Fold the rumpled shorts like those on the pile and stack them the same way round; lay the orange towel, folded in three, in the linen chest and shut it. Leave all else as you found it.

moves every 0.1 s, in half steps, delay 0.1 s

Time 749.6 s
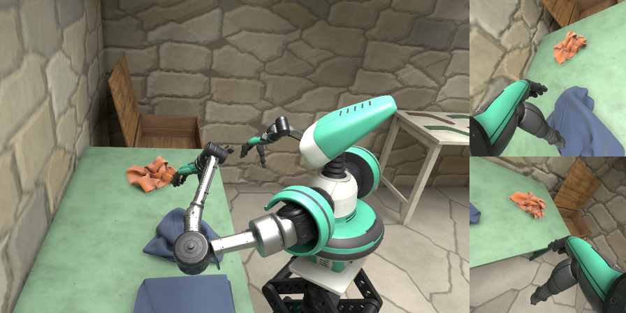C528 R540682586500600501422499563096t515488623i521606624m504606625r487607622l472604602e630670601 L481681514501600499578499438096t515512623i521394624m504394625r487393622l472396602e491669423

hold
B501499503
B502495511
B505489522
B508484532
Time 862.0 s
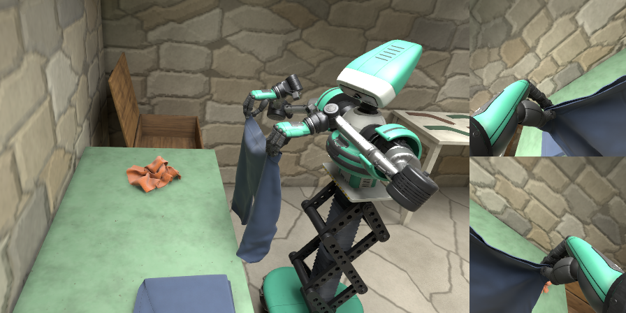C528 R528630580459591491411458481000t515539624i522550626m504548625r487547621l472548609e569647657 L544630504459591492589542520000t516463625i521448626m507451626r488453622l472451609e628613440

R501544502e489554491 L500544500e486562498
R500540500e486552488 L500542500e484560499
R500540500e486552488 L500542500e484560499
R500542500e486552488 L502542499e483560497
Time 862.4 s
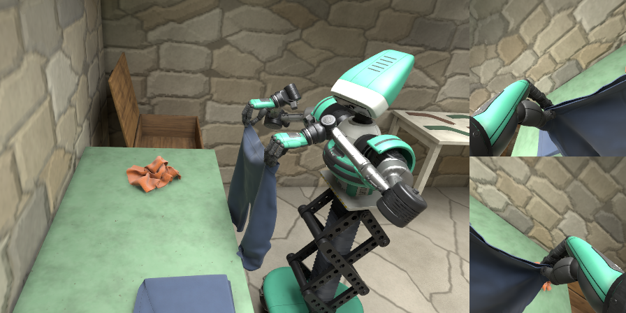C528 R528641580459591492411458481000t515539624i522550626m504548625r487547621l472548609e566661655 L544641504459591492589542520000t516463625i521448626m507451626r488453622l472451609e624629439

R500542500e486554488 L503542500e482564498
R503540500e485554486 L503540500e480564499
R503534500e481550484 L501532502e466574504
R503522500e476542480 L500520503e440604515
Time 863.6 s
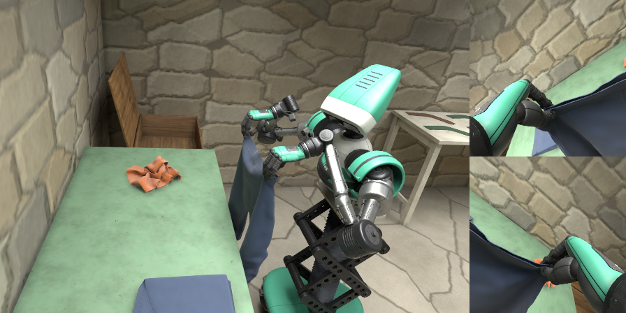C528 R528651580459591491411458481000t515539624i522550626m504548625r487547621l472548609e560676650 L544651504459591492589542520000t516463625i521448626m507451626r488453622l472451609e609662444

hold
hold
hold
hold
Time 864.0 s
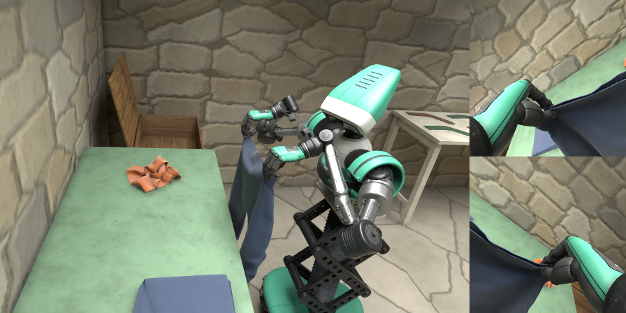C528 R528651580459591492411458481000t515539624i522550626m504548625r487547621l472548609e560677650 L544651504459591492589542520000t516463625i521448626m507451626r488453622l472451609e609662444

hold
hold
hold
hold
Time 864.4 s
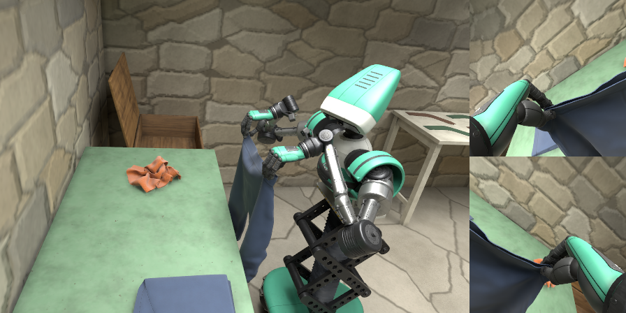C528 R528651580459591492411458481000t515539624i522550626m504548625r487547621l472548609e560677650 L544651504459591492589542520000t516463625i521448626m507451626r488453622l472451609e609662444

hold
hold
hold
hold
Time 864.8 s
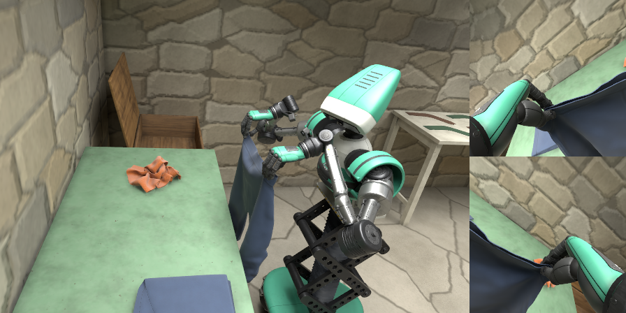C528 R528651580459591492411458481000t515539624i522550626m504548625r487547621l472548609e560677650 L544651504459591492589542520000t516463625i521448626m507451626r488453622l472451609e609662444

hold
hold
hold
hold
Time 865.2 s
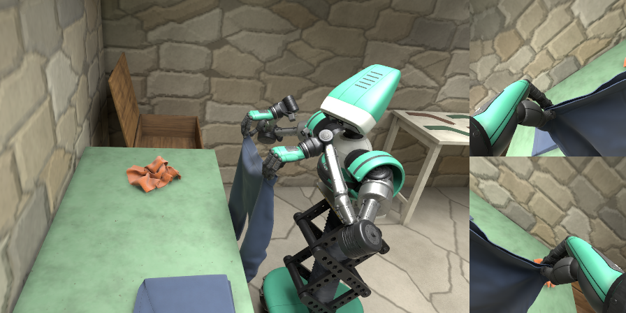C528 R528651580459591492411458481000t515539624i522550626m504548625r487547621l472548609e560677650 L544651504459591492589542520000t516463625i521448626m507451626r488453622l472451609e609662444

hold
hold
hold
hold
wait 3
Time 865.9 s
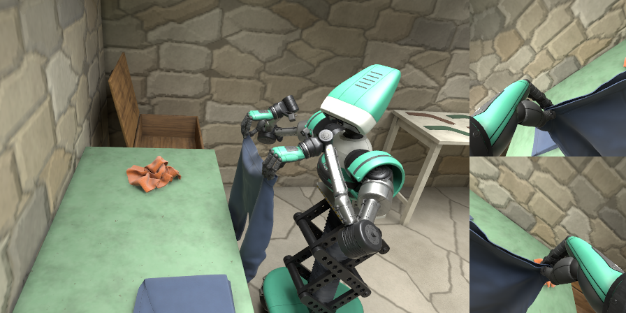C528 R528651580459591492411458481000t515539624i522550626m504548625r487547621l472548609e560677650 L544651504459591492589542520000t516463625i521448626m507451626r488453622l472451609e609662444

hold
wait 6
R490506500e505494514 L488506501
R477514499500500497500e511486529 L476514500500500497500
R464524501500502497500e515478538 L460524499499502496500
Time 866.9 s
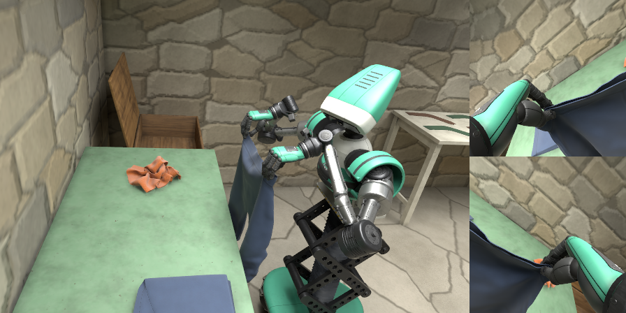C528 R527651580459591492411458481000t515539624i522550626m504548625r487547621l472548609e561676651 L543651504459591492589542520000t516463625i521448626m507451626r488453622l472451609e608663444

R456532499499502496500e516486533 L452532497499502496500
R453540499501502494500 L449540497500502497500
R456542497501502494500 L452542494500502497500
R462548495 L459548494502502496500
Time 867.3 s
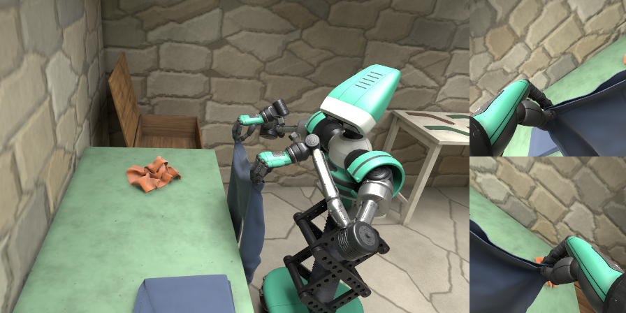C528 R518658580462592493410461482000t515539624i522550626m504548625r487547621l472548609e564674657 L534658504462592492590539519000t516463625i521448626m507451626r488453622l472451609e607666446

R467552494500500497500 L467552494502502496500
R472556495500500497500 L471556493500500497500
R475556496500500497500 L474558494499500498500
R478558496500500497500e518528502 L477558494500500497500
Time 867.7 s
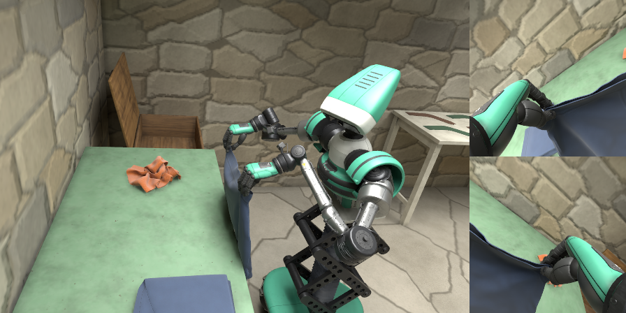C528 R511670579465593493408464482000t515539624i522550626m504548625r487547621l472548609e566678658 L526670503465594493592535518000t516463625i521448626m507451626r488453622l472451609e609671446

R478560496500500497500 L479558495
R478560496500500497500 L478558496500500497500
R478560496 L478560496
R477558494500500497500 L475558496500500497500
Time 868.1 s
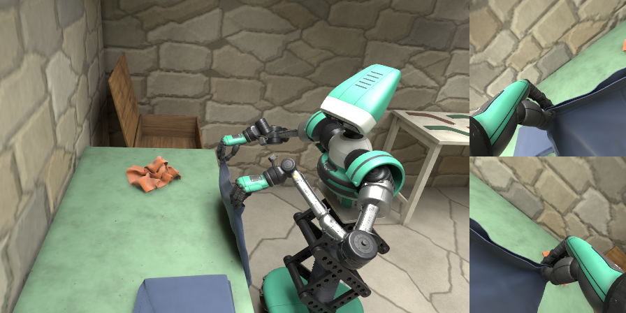C528 R506683578467594494408467482000t515539624i522550626m504548625r487547621l472548609e570684658 L521683502467594493593533518000t516463625i521448626m507451626r488453622l472451609e611675447

R474558494 L472558495e502514503
R472556495500500497500 L471556493500500497500
R471556496500500497500 L471556493502500496500
R469554495500500497500 L469554495
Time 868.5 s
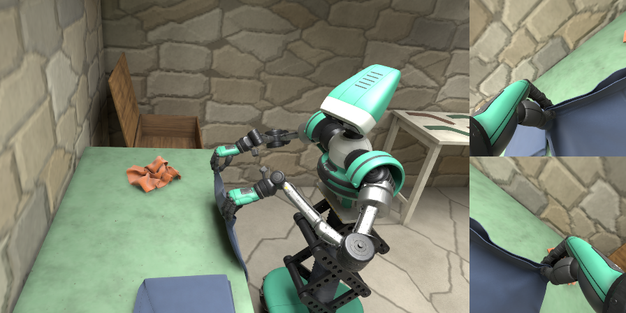C528 R499697577470595494407469481000t515539624i522550626m504548625r487547621l472548609e572689657 L514697500470595494593531518000t516463625i521448626m507451626r488453622l472451609e611680449

R468556493499500496500 L469554495500500497500
R468554493499500496500 L468554493500500497500
R465552492502500496500 L465554492502500496500
R460550492 L460550492499500496500
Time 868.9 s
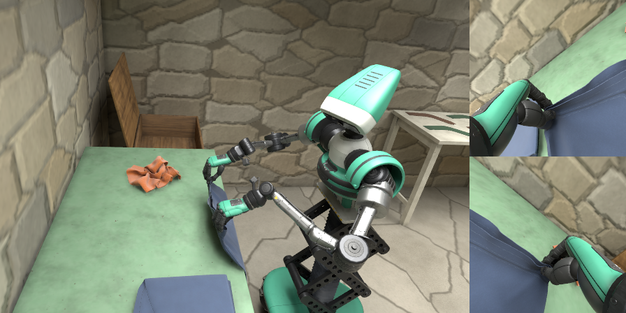C528 R493708576472596494406472481000t515539624i522550626m504548625r487547621l472548609e572691654 L508708499472596495594528519000t516463625i521448626m507451626r488453622l472451609e609683451

R455544492500500497500e488504476 L455544492499500496500
R451540490499500496500e483500473 L450538491500500497500
R446532489500500497500 L446532489500500497500
R443528489500500497500i496477488m501488493 L445530487502500496500
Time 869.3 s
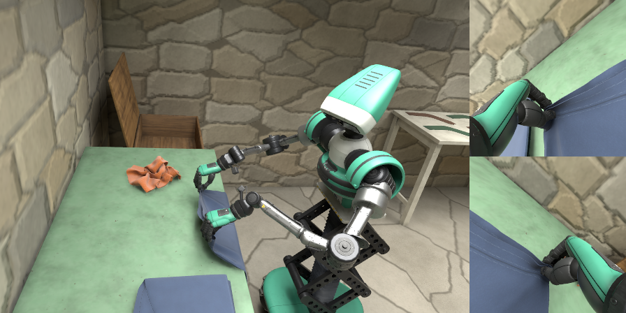C528 R484719574476597495405475481000t515539624i522550626m504548626r487547621l472548609e570693648 L499718497476597495595525519000t516463625i521448626m507451626r488453622l472451609e604686456

R442524487500500497500 L442524487
R440522488500502497500 L440520488500500497500t504458477e460494530
R440518488500502497500 L440516488500500497500e459488531
R450512491 L450510491
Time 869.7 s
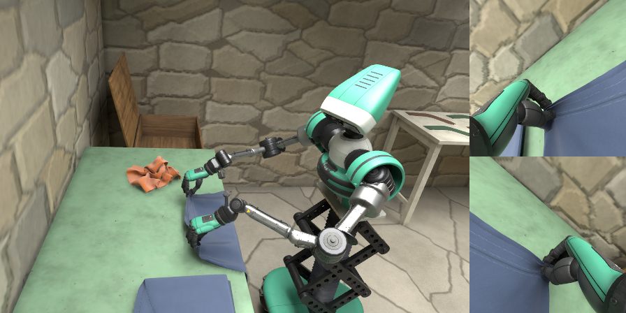C528 R471724571479598496404478481000t515539624i522551626m503548625r487547621l472548609e564692639 L486724495479598496596522519000t516462625i521448626m507451626r488453622l472451609e596686463

R464504494500500500500 L464506494500500500500
R483502497 L483502497
hold
hold
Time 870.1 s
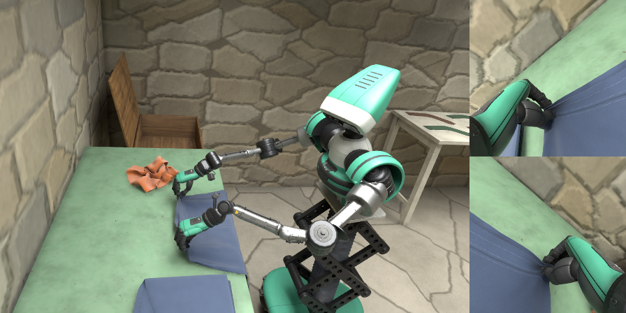C528 R463726570480598496404480481000t515539624i522551626m503548625r487547621l472548609e561690632 L478726493480598496596520519000t516462625i521448626m507451626r488453622l472451609e591684468

hold
hold
hold
hold
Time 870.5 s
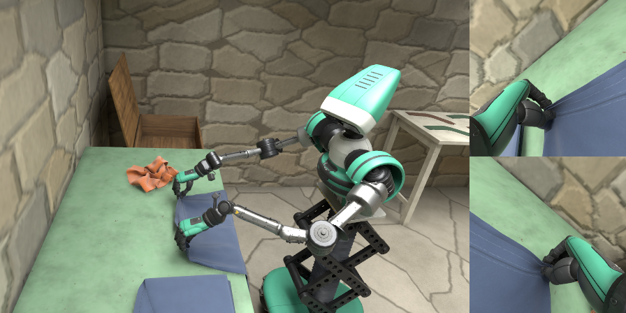C528 R463726570480598496404479481000t515539624i522551626m503548625r487547621l472548609e561690632 L478726493480598496596521519000t516462625i521448626m507451626r488453622l472451609e591684468

R500498500
hold
B502500500
B507500500
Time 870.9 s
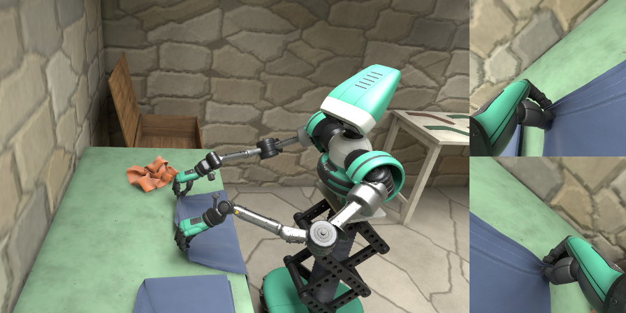C528 R463726570480598496404479482000t515539624i522551626m503548625r487547621l472548609e561690632 L478726493480598496596521519000t516462625i521448626m507451626r488453622l472451609e591684468

B513500500
B518500500
B522500500
B525499500
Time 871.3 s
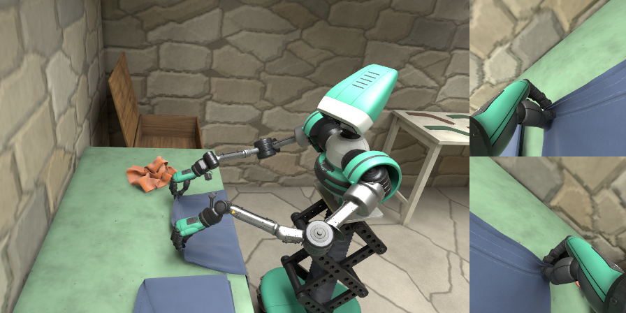C528 R459726569479598496404479482000t515539624i522551626m503548625r487547621l472548609e556690631 L474726492479598496596521519000t516462625i521448626m507451626r488453622l472451609e586684467

B529499500
B532500500
B534500499
B536500499
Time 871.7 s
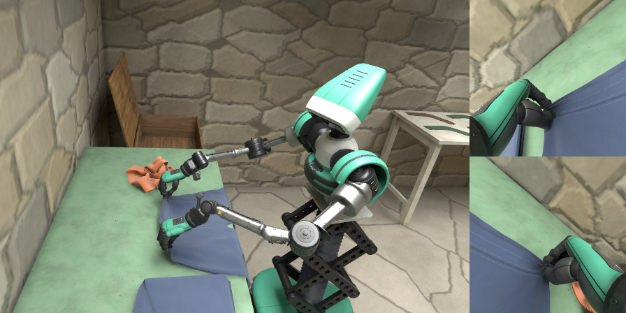C528 R446726567479598496404479482000t515539624i522551626m503548625r487547621l472548609e544690629 L461726490479598496596521519000t516462625i521448626m507451626r488453622l472451609e574684465

B537500500
B537500500
B537499500
B536500500
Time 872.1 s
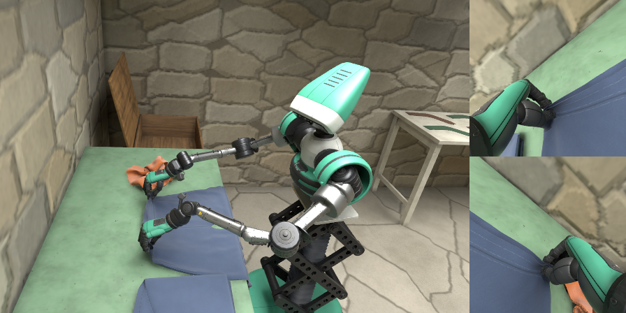C528 R429726563480598496404479482000t515539624i522551626m503548625r487547621l472548609e524690625 L443726487480598496596521519000t516462625i521448626m507451626r488453622l472451609e554684461

B534500500
B532500500
B529499500
B525500500
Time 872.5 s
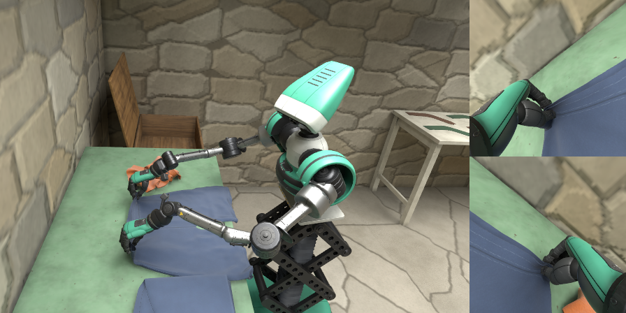C528 R416726561480598496404479482000t515539624i522551626m503548625r487547621l472548609e514690623 L431726484480598496596521519000t516462625i521448626m507451626r488453622l472451609e544684459

B521500500
B517500500
B513500500
B508500500
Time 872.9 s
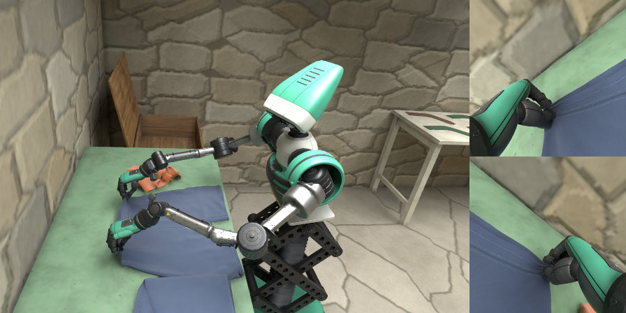C528 R406726559480598496404479482000t515540624i522551626m503548625r487547621l472548609e504690621 L421726483480598496596521519000t516462625i521448626m507451626r488453622l472451609e534684457

hold
hold
hold
hold
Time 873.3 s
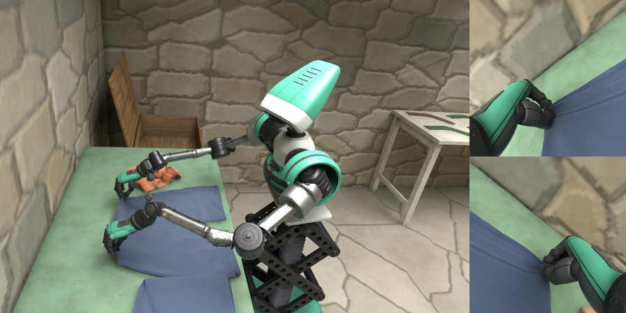C528 R404726559480598496404479482000t515540624i522551626m503548625r487547621l472548609e502690621 L419726482480598496596521519000t516462625i521448626m507451626r488453622l472451609e532684457

hold
hold
L500498500
hold
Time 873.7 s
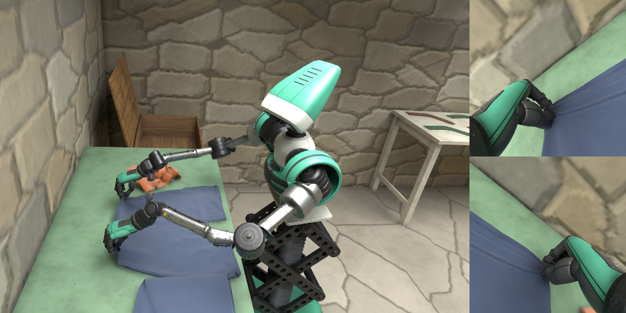C528 R404726559480598496404479482000t515540624i522551626m503548625r487547621l472548609e502690621 L419726482480598496596521519000t516462625i521448626m507451626r488453622l472451609e532684457

R500500500 L500500500
R497506500 L497506500502500499500
R494514499500500497500 L494514499500500497500
R492520499 L492520499
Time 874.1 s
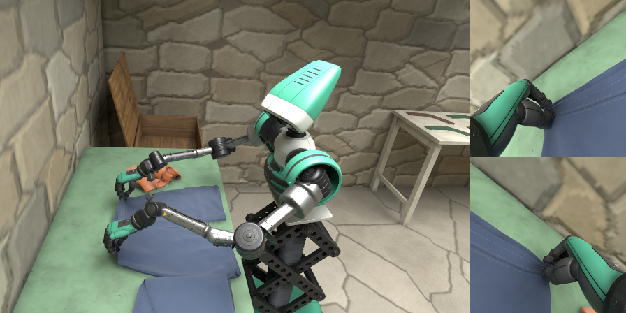C528 R404727559480598496404479482000t515540624i522551626m503548625r487547621l472548609e502690620 L419727482480598497596520519000t516462625i521448626m507451626r488453622l472451609e532684458

R490524497 L492524499500500497500
R492526499500500497500 L492526499
R492524499 L492524499500500497500
R493518497 L493520497
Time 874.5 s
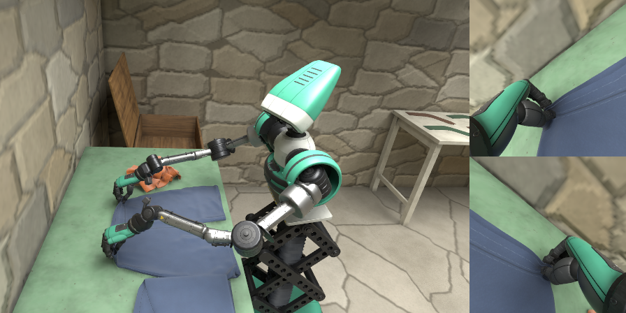C528 R402732558482598496403481482000t515540624i522551626m503548625r487547621l472548609e502690618 L417732482482598497596518519000t516462625i521448626m507451626r488453622l472451609e530685460

R496518501502500499500 L494512499
L497506500
hold
hold
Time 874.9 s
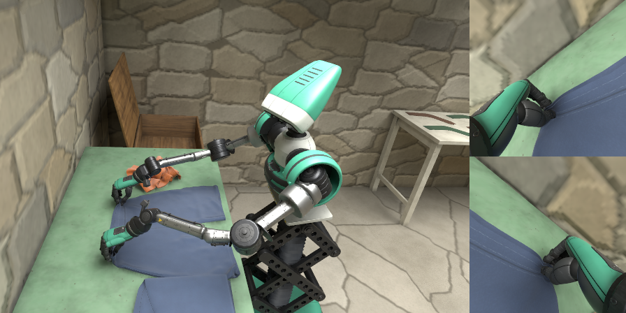C528 R401734558482598496403482481000t515540624i522552626m503548625r487547621l472548609e501690616 L416734482483598497597518519000t516462625i521448626m507451626r488453622l472451609e529685462

R498502501500500500500 L498500501
hold
R498502501
L499500498
Rt505536480i496476488m502489494l500501500 L499502498t504459478i497525488r500499500
Rt503523489i498487494m501498497r499507501l499506501 Lt502473487i499513494m497504496r499492501l499494501
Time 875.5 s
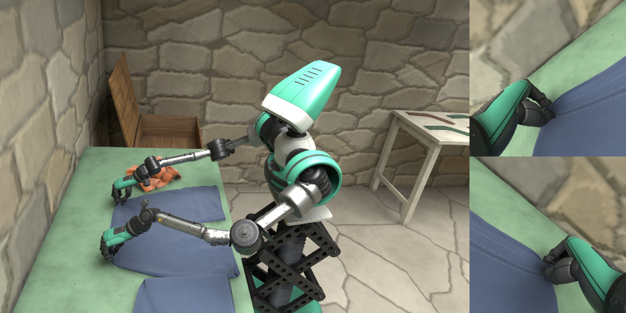C528 R401734558482598496403482481000t515540624i522552626m503548625r487547621l472548609e501690616 L416734482483598497597517519000t516462625i521448626m507451626r488453622l472451609e529685462

Rt500498498i499509500m500516501r499517501l498518501 Lt499499497i500492500m497488499r499482501l498485501
Rt499482500i499519499m500519500r499520501l500525500 Lt498516500i499481500m498482500r500480500l499478500
Rt499478501i498519500m501522500r500519500l501519499 Lt499520500i499481500m499478501r500482499
Rt500477502i499516499m501513500r501512499 Lt499519501i499484499m500485500r501489499l501491499
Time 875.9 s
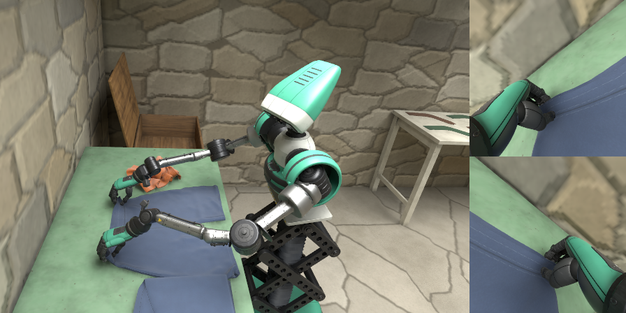C528 R401734558482598496403482481015t515534623i522564626m504564626r486564622l471569610e501690616 L416735482483598497597517519016t515468624i521436626m504437626r487435622l471434610e529685462

Rt500483501i499506500l501504499 Lt500508500i500494499m500493499l502494499
Rt500487500i500501499m500501499r501502500 Li500499499m500499499
Rt500490500i500499500 Lt500501500i500501500l501497500
Rm499499500 Li500501500
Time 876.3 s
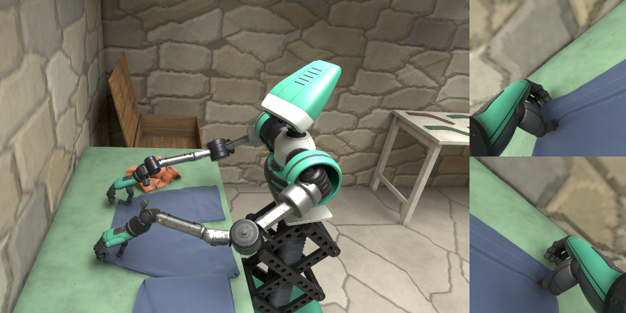C528 R401733558482598496403482481040t515518623i521573625m505573625r487573622l472575609e501690616 L416734482483598497597518519038t515480624i521426625m504427625r488427622l473426609e529685462

Rt500494501
Rt500496501
Rt500497501
Rt500498501
Rt500498501 Lt500500499
R500502500t500493501i500505500m500506500r500505500l500505500 L500496500t500504500i500497500m500496500r500496500l500496500
R498488501t500486500i500511500m500511500r500511500l500511500 L497482500t500511500i500491500m500491500r500490500l500492500
R496470501502500499500t500483500i500512500m500512500r500512500l500512500 L493462497500502500500t500512500i500488500m500488500r500488500l500488500
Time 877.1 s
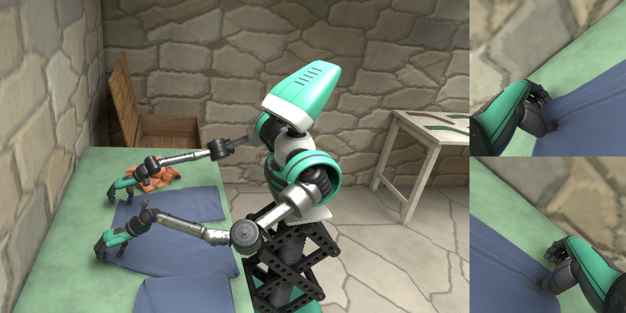C528 R401733558482598496403482481041t515517624i521574625m504573626r488574622l472576609e501690616 L416734482483598497597517519039t515480624i521427625m504427625r488426622l473424609e529685462

R496448501503496500500t500487499 L494444499499506498500t500509500r500491500
R497440495503488500500t500499500 L503438498499512498500t500504500
R500450490507480500500t500505500 L521446495499522498500
R505466482510476500500t500507500 L540462491499530496500
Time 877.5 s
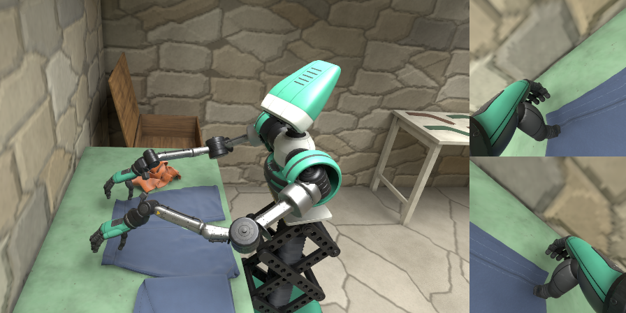C528 R400724558483598497404483477069t515501624i521585625m503585626r488585622l472588609e499687616 L415724481483599497598517514062t515492624i521415625m504415625r488415622l472412609e529681460

R509476474511474502500 L561472489499532496500
R511480468511472502500 L577476488499534496500
R512482462510472500500 L587480488501534494500e565486435
R514486461510474500500 L592484489501532494500e567482439
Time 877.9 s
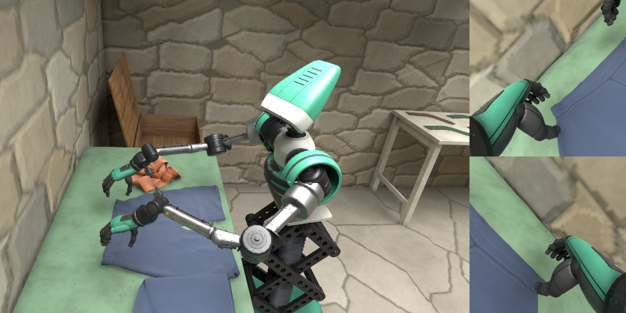C528 R401718553482598502411485458062t515508624i521585625m503585626r488586622l472588609e497683615 L428717479485599500599515491063t515492624i521415625m504415625r488414622l473412609e538680448

R513488459508476501500 L594486491499530496500
R515494458508476501500 L594492495500530493500
R515492455510474500500 L592492499500532493500
R515494455511472502500 L592496502501532494500
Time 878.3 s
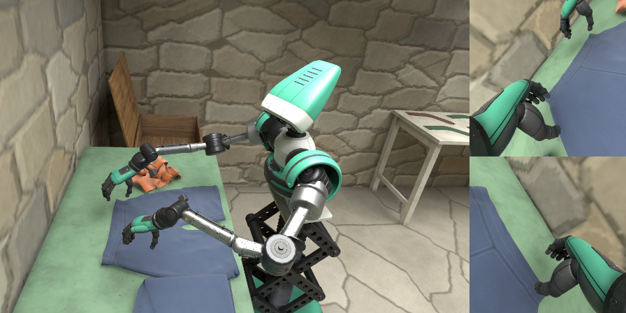C528 R404716544481598506420488441062t515508624i521586625m503585626r488586622l472588609e495681611 L448714478489599502594511469063t515492624i521415625m504415625r488414622l473412609e553676436

R517498454510472503500 L585498506499532496500
R518500456506470505500 L578500511498532494500
R518500456506470508500 L574500514498530494500
R519500457506470508500 L572502516498530497500
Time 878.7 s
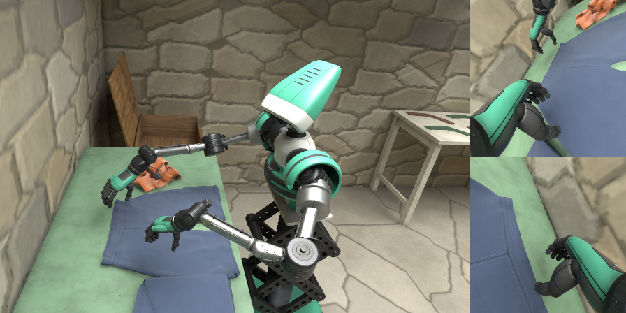C528 R408715534477597508436491424062t515508624i521586625m503585626r488586622l472588609e494679606 L466713479492600503585508447063t515492624i521415625m504415625r488414622l473412609e566672429

R521500453506468508500 L572504516498530497500
R521502453507468510500 L574504514498530497500
R522504451507468510500 L572504516498530497500
R523502450506468508500e498492477 L570506517498530497500
